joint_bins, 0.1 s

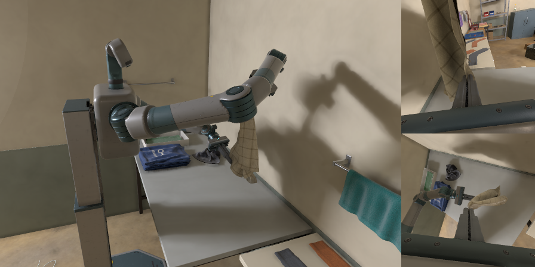R joints 111 41 -87 80 -52 89 -146, 641 -176 584, -5 52 -86, 20 -83 -52, 2. L joints 52 32 -68 100 93 -32 -40, 614 -76 253, 17 -91 -38, -99 -16 -4, 2. Torso joints 834. Base. Camera -8 -1214 900, 34 87 -36, 94 -35 2

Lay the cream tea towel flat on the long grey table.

128 128 128 128 126 128 126 12 133 133 127 132 125 121 134 0 128 128 128 128
